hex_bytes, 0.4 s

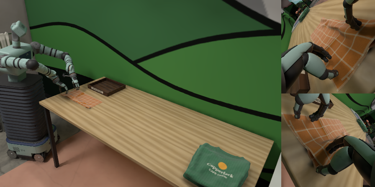R -701 986 1916, 3 100 -1, 95 -3 -32, 50, tips 12 8 104, 18 70 105, 3 71 105. L -609 987 2006, 0 100 -1, -70 1 72, 34, tips 12 -16 104, 18 -62 106, 3 -63 106. Base. Camera 1020, 1 45 89, 100 -3 0

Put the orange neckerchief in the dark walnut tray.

7FE8168B48127FF7FF6108008008008008008008008008007FF7EF8AF8157F880293F800800800800800800800800800800800800
